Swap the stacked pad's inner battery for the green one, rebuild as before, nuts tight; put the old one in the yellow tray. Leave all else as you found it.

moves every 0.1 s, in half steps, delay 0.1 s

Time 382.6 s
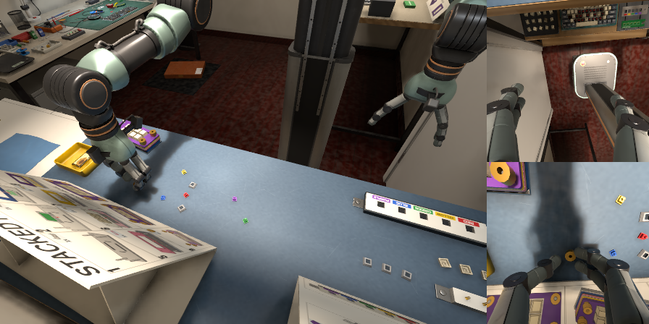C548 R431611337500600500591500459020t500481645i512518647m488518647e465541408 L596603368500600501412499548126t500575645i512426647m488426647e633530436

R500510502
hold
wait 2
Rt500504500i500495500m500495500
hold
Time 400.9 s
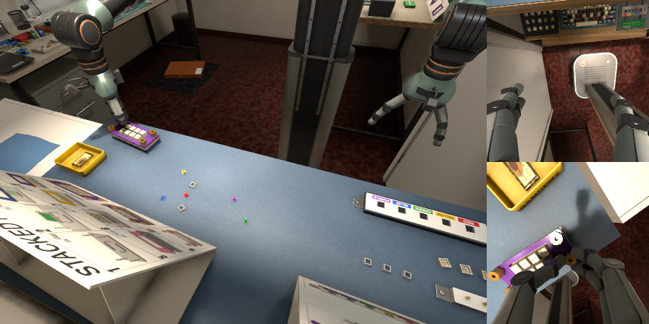C548 R408606389500600499454500589006t500489645i512512646m488511646e440529460 L596602368500600501412499548126t500575645i512426647m488426647e633530436

R500498500500566500500
R500498500500524500500
hold
hold
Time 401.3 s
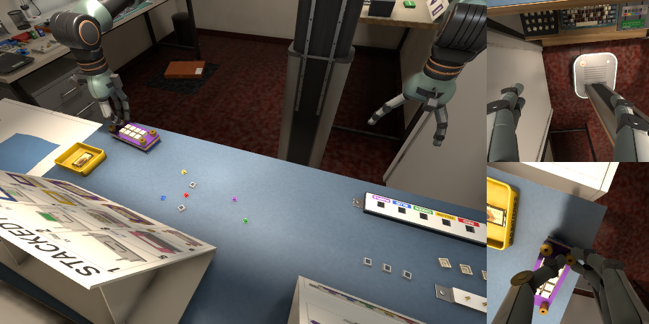C548 R407606389500600500503500600006t500489645i512512646m488511646e440530460 L596602368500600501412499548126t500575645i512426647m488426647e633530436

Rt500508497i500493498m500494498
R502496502t500501500i500499500m500499500
Rt500499500i500501500m500501500
Rt500498500i500503500m500502500
R502498500t500497499i500504499m500503499
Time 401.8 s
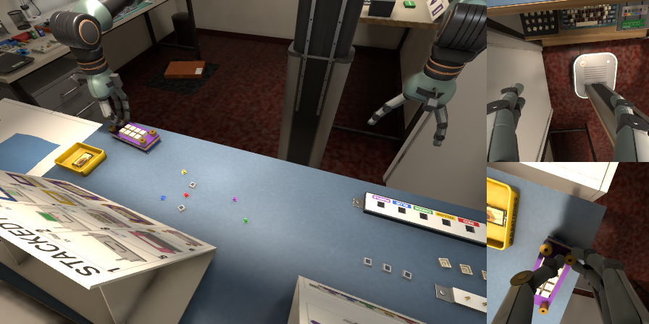C548 R407606389500600500502500600009t500487646i512514647m488513647e439529460 L596602368500600501412499548126t500575645i512426647m488426647e633530436

Rt500495499i500505499m500505499
Rt500495500i500505500m500505500
Ri500503500
R500496502500496500500i500500501m500501500
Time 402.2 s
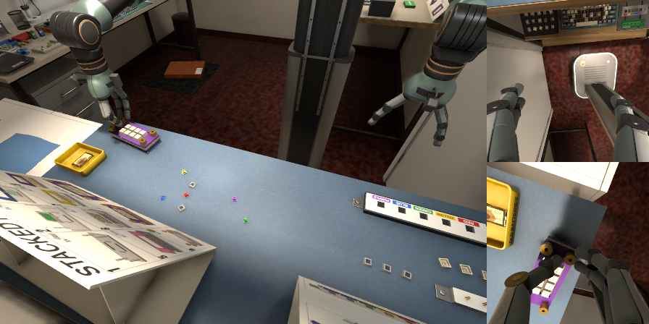C548 R408606389500600500502500600019t500482645i512519646m488517646e439529460 L596602368500600501412499548126t500575645i512426647m488426647e633530436

R500492502500484500500i500499500
R502490500500460500500
R506492501500422500500
R506494501500396500500
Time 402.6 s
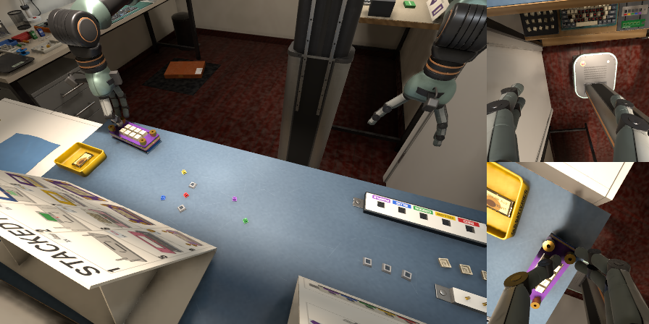C548 R407605389500600500480500598020t500481646i512519647m488518646e439529460 L596602368500600501412499548126t500575645i512426647m488426647e633530436

R505496503500388500500
R503498504500386500500
R503498504500386500500
R503498504500386502500
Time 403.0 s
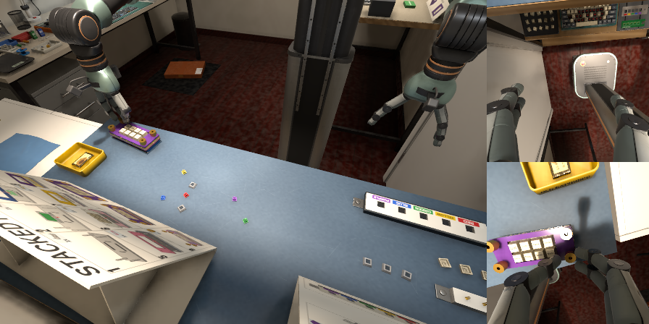C548 R408604390500600500413500549020t500481646i512518647m488518646e438528461 L596602368500600501412499548126t500575645i512426647m488426647e633530436

R503498504500384502500
R500498502500384500500
R500498502500384500500
R500498502500386500500
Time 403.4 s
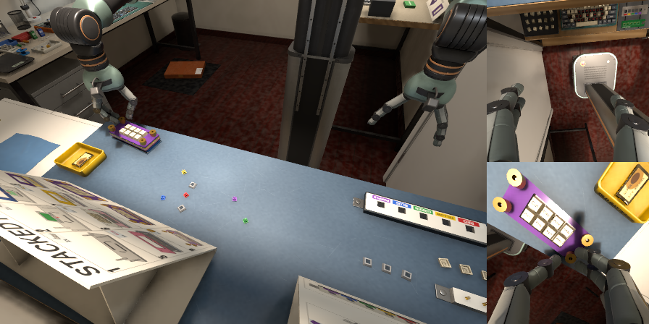C548 R408604390500600500406500465020t500481646i512518647m488518646e438528462 L596602368500600501412499548126t500575645i512426647m488426647e633530436

R499498504500388500500
R499498504500384500500
R498498502500386500500
R498498500500388500500
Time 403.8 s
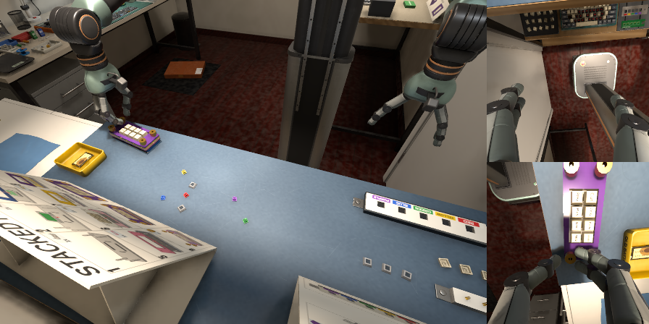C548 R408604391500600500465500406020t500481646i512518647m488518646e438527462 L596602368500600501412499548126t500575645i512426647m488426647e633530436

R498498500500384502500
R500498500500384502500
R500498498500386500500
R498498498500386500500
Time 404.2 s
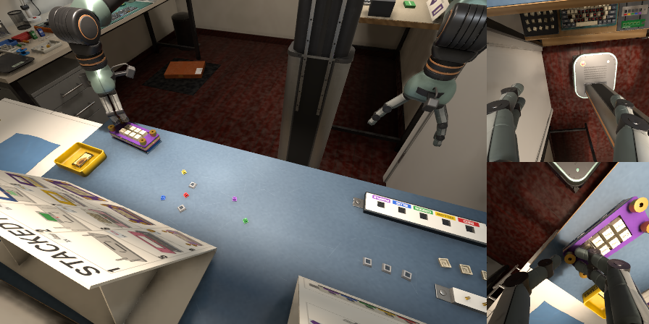C548 R407604391500600500549500413020t500481646i512518647m488518646e438527462 L596602368500600501412499548126t500575645i512426647m488426647e633530436

R500498498500384500500
R500498498500386500500
R501498496500384500500
R501500496500388502500
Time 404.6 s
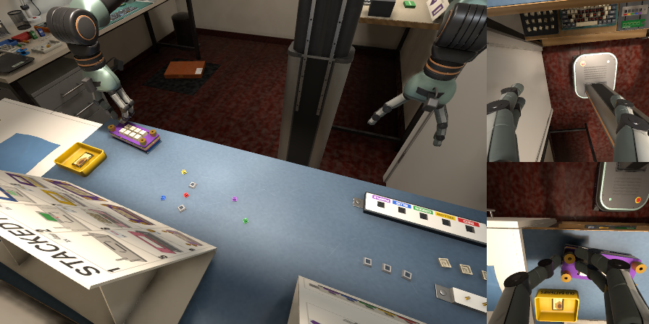C548 R407604390500600500598500481020t500481646i512518647m488518646e438527461 L596602368500600501412499548126t500575645i512426647m488426647e633530436

R502502498500388502500
R502502500500408500500
R502506500500450500500
R502506500
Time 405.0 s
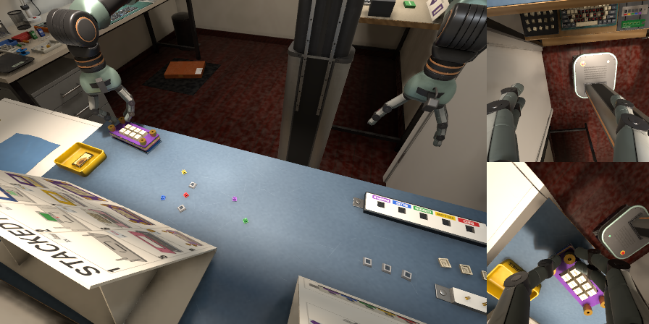C548 R407605390500600500586500552020t500481646i512518647m488518646e438528460 L596602368500600501412499548126t500575645i512426647m488426647e633530436

R502504500
R502500500498500500500
hold
R502498502500500500500
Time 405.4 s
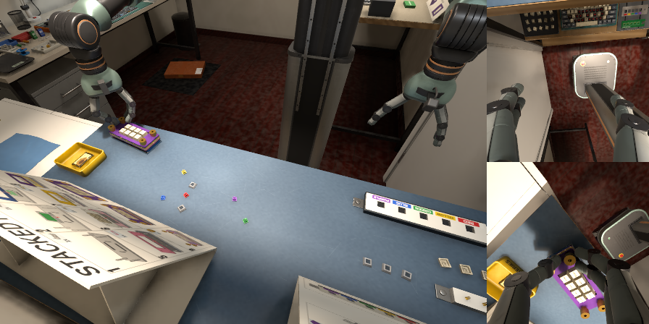C548 R407606390500600499585500553020t500481646i512518647m488518646e439529460 L596602368500600501412499548126t500575645i512426647m488426647e633530436

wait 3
R500498502
hold
R502498502
hold
Rt500503500i500498500m500498500
Rt500505500i500495500m500496500
Rt500505500m500496500
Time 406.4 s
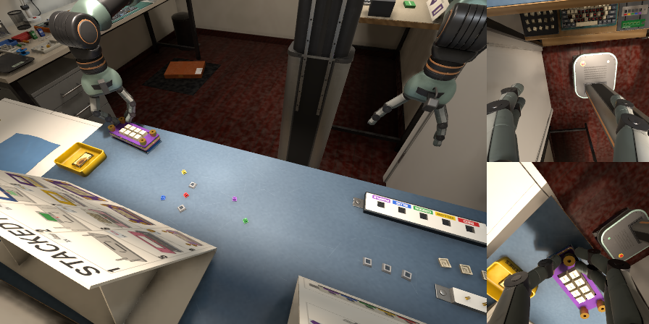C548 R407606390500600499585500553019t500482646i512518646m488518646e439529460 L596602368500600501412499548126t500575645i512426647m488426647e633530436

Rt500505500i500495500m500496500
Rt500501500i500495500m500496500
Ri500495500m500496500
Rt500504498i500498499m500499499
Rt500510496i500495498m500496498
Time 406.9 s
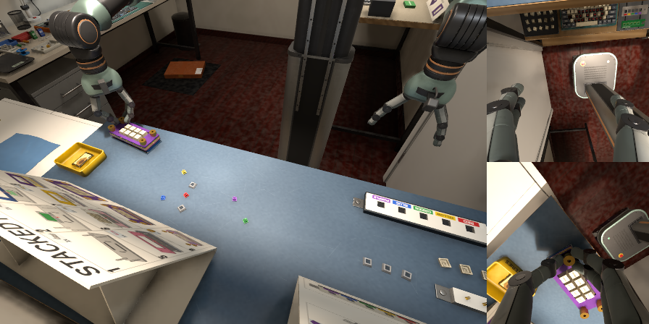C548 R407606390500600499585500553010t500485646i512512647m488513647e439529460 L596602368500600501412499548126t500575645i512426647m488426647e633530436

Rt500516493i500492496m500492496
Rt500517493i500490496m500490496
R502498502500502500500t500515493i500490495m500489496
R502498502500536500500
R503498504500580500500i500490496m500490496
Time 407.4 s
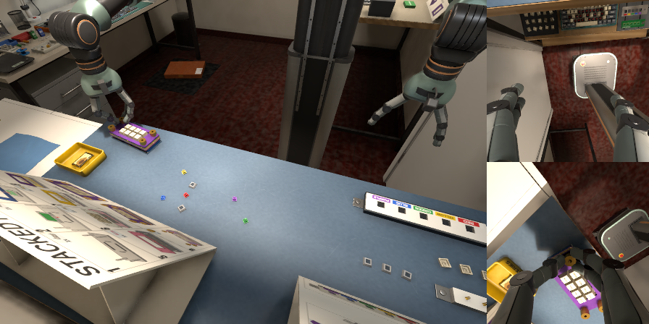C548 R407606390500600499585500553007t500488645i512512646m488512646e439529460 L596602368500600501412499548126t500575645i512426647m488426647e633530436

R503496504500600500500t500513495i500492497m500491497
R503496504500606500500t500510496i500494498m500493498
R503496504500608500500
R503498504500608500500t500511495i500493497m500492497
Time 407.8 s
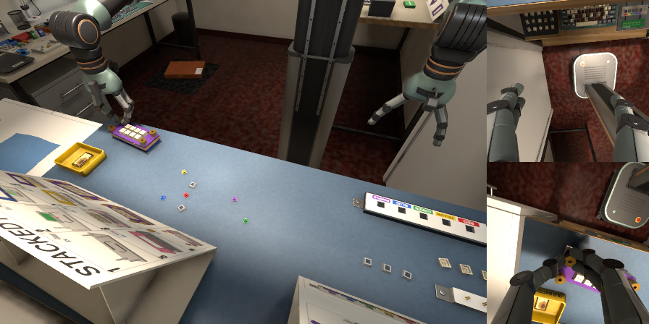C548 R407606391500600500599500487006t500488645i512511646m488513646e439528461 L596602368500600501412499548126t500575645i512426647m488426647e633530436

R505498503500608500500t500512495i500492497m500490496
R505498503500608500500t500514493i500490496m500489495
R504498501500606500500
R504498501500610500500m500488495
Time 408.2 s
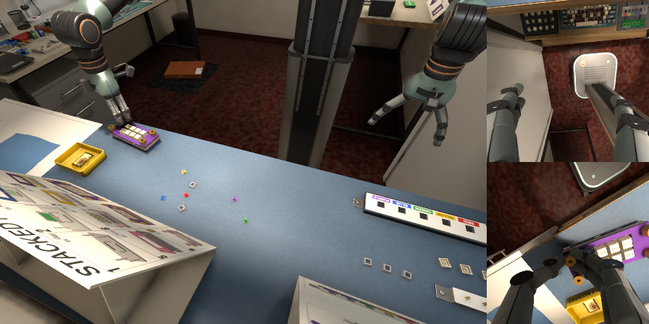C548 R407606391500600500559500419006t500489645i512511646m488513646e439528461 L596602368500600501412499548126t500575645i512426647m488426647e633530436

R504496501500608500500
R504496501500608500500t500510496i500493497m500491497
R504498499500608500500t500509496m500492497
R504498499498608500500t500510496i500492497m500490497
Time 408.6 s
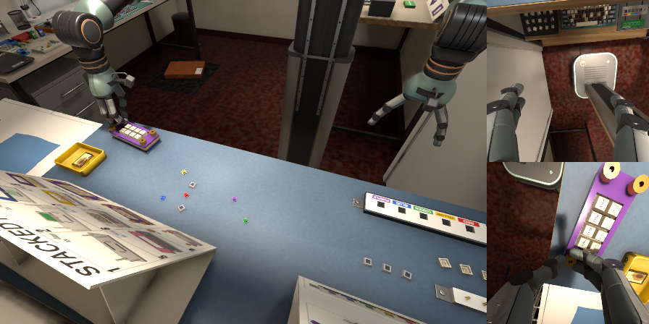C548 R408606391500600500481500402006t500489645i512511646m488513646e439528462 L596602368500600501412499548126t500575645i512426647m488426647e633530436

R504498499498608500500m500491497
R502498500500610498500t500509496i500493498
R502498500500606498500
R502498500500606500500t500511495i500492496m500490496
